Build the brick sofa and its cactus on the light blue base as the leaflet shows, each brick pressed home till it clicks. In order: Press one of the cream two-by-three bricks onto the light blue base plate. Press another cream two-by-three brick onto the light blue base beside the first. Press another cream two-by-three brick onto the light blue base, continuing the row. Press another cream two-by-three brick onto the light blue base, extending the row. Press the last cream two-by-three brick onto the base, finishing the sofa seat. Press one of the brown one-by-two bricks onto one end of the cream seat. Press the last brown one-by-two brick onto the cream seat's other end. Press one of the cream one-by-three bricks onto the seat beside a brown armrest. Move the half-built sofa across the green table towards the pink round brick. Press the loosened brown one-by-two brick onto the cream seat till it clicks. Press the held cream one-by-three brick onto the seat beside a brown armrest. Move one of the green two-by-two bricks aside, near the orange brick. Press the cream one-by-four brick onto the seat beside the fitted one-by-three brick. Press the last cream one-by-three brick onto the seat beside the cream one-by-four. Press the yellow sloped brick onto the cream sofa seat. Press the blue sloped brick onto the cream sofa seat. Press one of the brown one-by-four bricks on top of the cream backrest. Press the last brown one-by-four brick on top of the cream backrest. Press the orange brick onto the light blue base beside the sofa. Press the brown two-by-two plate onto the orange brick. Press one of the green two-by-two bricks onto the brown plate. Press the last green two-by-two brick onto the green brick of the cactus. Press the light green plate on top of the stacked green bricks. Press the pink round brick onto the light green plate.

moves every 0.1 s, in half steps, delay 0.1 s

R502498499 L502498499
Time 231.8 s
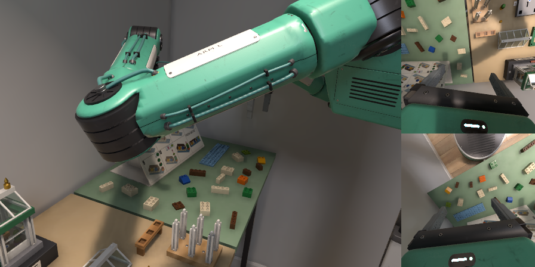C523 R561592522499600500437499422110e646573539 L469580446500600500438500422110e477543355

R502500499
R504504495
R508512490498500501500e508512487
R511520485497500502500e514522475
R515530480498500504500e522528468
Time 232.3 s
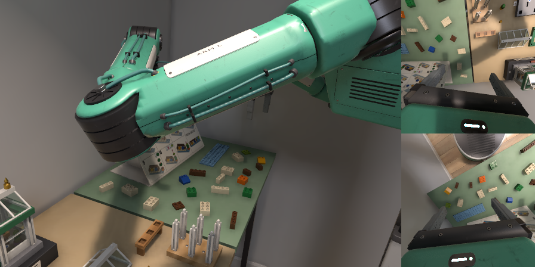C523 R562593521499600499437499422110e647574538 L469580446500600500438500422110e477543355

R519538475498500504500e527532462
R523544470496502505500e533536450
R529546468e540536443
R535550466497504502500e548536435
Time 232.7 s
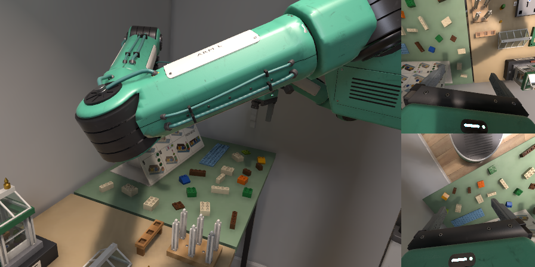C523 R565601516496600497437495422110e653580530 L469580446500600500438500422110e477543355

R541554461497504502500e553536426
R547554462498504504500e559532420
R553552463500506503500e562526418
R560550463500508500500e565520415
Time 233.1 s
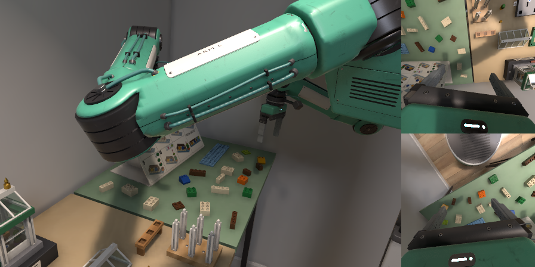C523 R573612509494600495435492424110e664587515 L469580446500600500438500422110e477543355

R562546467502506499500e565512415
R565544467502506499500e564506414
R567538470502506496500e560500419
R565534474504506495500e555494425
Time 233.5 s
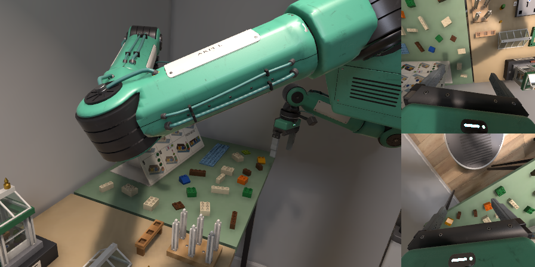C523 R586622502494600495431492428110e679590497 L469580446500600500438500422110e477543355

R564528477504506495500e552488432
R560522480504506495500e547486438
R553518485504504495500e538486449
R544514486504504495500e530488459
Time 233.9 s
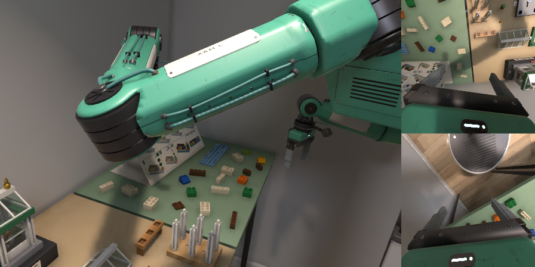C523 R599628497497600498428496431110e691588482 L469580446500600500438500422110e477543356

R535508490e521492471
R523504494e512494482
R510502498502500499500e503498493
hold
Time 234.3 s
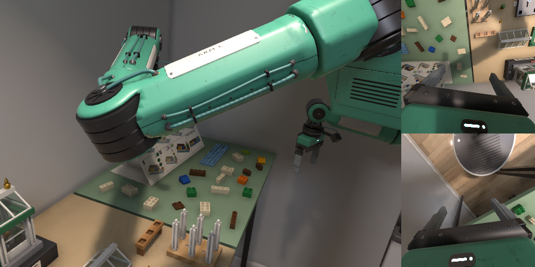C523 R606630495500600499427499432110e696585475 L469580446500600500438500422110e477543356

hold
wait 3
R504498499
hold
hold
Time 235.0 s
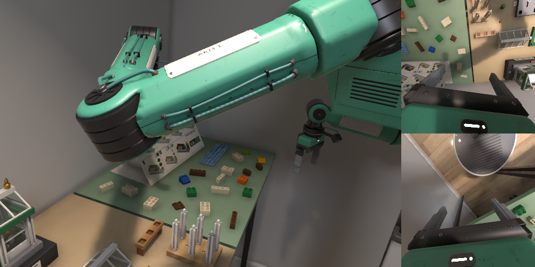C523 R606631495500600500427500432110e697585475 L469580446500600500438500422110e477543356

hold
B501499496
B505497485
B509495470
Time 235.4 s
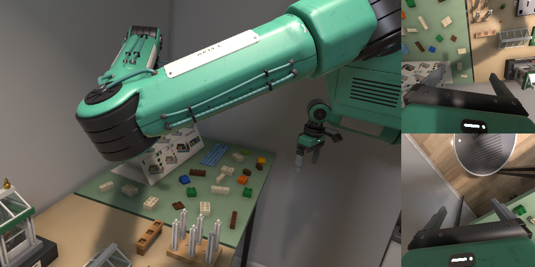C523 R607630495500600500426500433110e697585475 L469580447500600500437500422110e477543356

B513492456
B517489444
B520487435
B522487429
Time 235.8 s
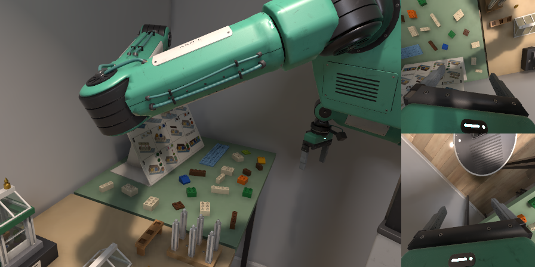C523 R616631503500600500417500443110e702585471 L473580475500600500427500432110e469543380

B522486425
B522486426
B521486429
B518488438
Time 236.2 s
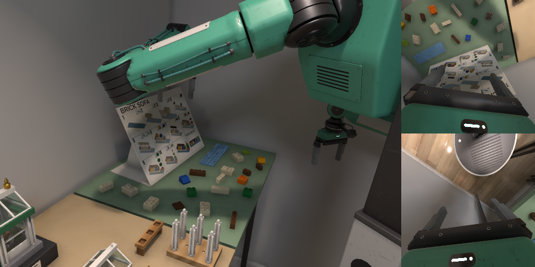C523 R633630512500600500407500462110e710585462 L487580515500600500414500449110e463543422

B515490449
R501498494500500500500 B512493461
B507496476
hold
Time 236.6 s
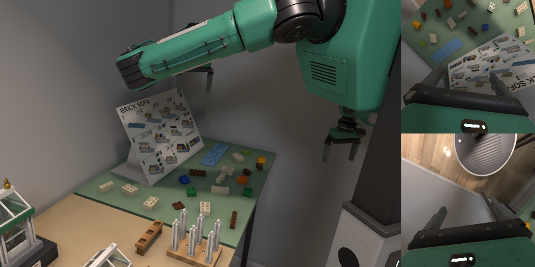C523 R645631515500600500403500476110e715585455 L501580539500600499408500461110e464543453

hold
hold
hold
hold
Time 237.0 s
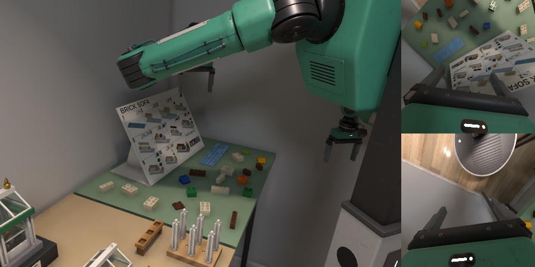C523 R646630515500600500403500476110e715585453 L502580539500600500408500462110e465543456

hold
hold
hold
hold
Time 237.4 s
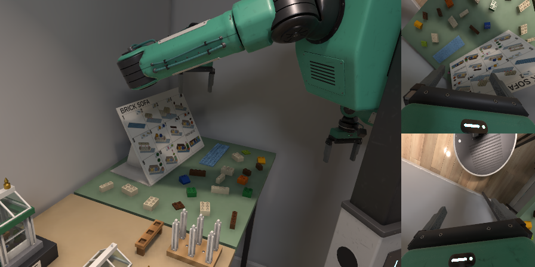C523 R646631515500600500403500476110e715585454 L502580539500600500408500462110e465543457

R502506499e500508503 L502504499e501506502
R502520499e500522503 L502520499e501522502
R502536499e498538501 L502536499e501538502
R502548499e498546501 L502548499e501546502
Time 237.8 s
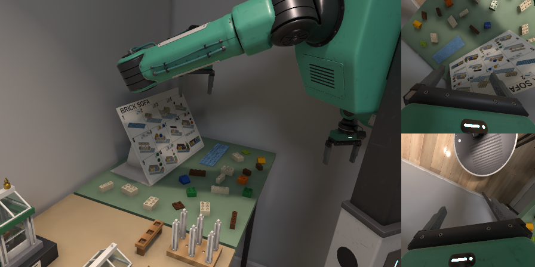C523 R646634515500600500403500476110e715587454 L502583539500600500408500462110e465545456

R500554500e498548501 L502552499e502550499
R502548499e498544501 L502548499e502546499
R502540499e498544501 L502540499e501542502
R500528497e500544503 L500526497e498536504
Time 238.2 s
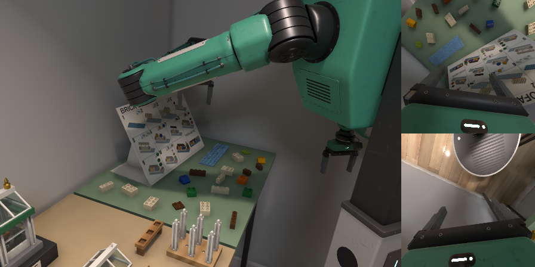C523 R646644515500600500403500476110e715596454 L502594539500600500408500462110e465555456

hold
R502500499
hold
L503500498
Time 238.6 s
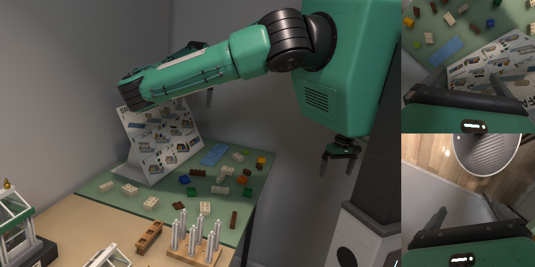C523 R646647515500600500403500476110e715602454 L501596539500600500408500462110e464559457

hold
L503504493500500500460
L506514474500504500460
L511526449500506500460
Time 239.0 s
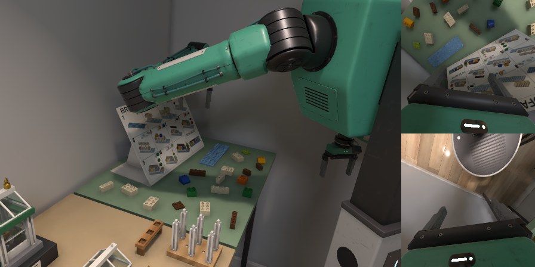C523 R646647515500600500403500476110e715601454 L502597538500600500407500462091e464559456

L515544416500510500469
L518560393500514500500
L521566383500516500500
L521568380500514500500
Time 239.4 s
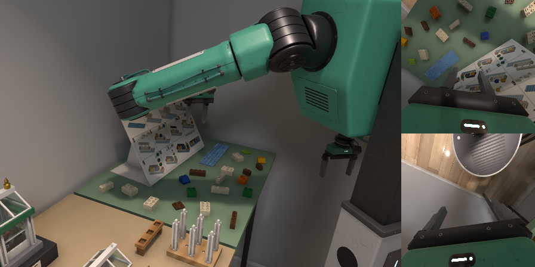C523 R646647515500600500403500476110e715601454 L505607520500600500405500470050e462561442

L523568379500514500500
L523568379499516498500
L524568376499516498500
L522568377500516500500
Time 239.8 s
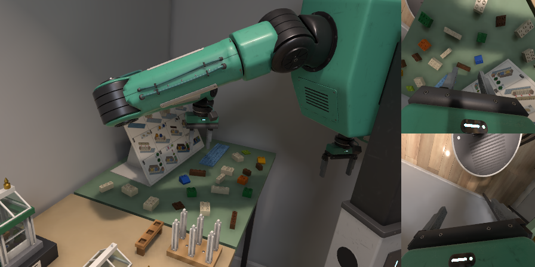C523 R646647515500600500403500476110e715602454 L509622495500600500402500481050e459557421

L523568379500516500500
L523566379500514500500
L523562382500514500500
L521556390500514500500
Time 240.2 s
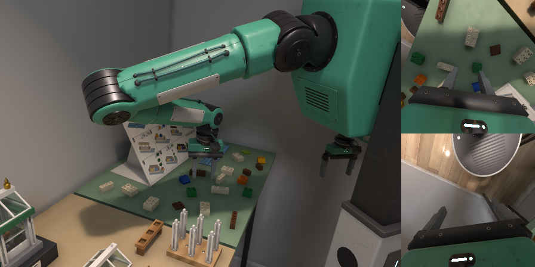C523 R646647515500600500403500476110e715602454 L514636470500600500400500492050e459549405

L515540416500510500500
L510524444500506500500
L507512471499504498500
hold
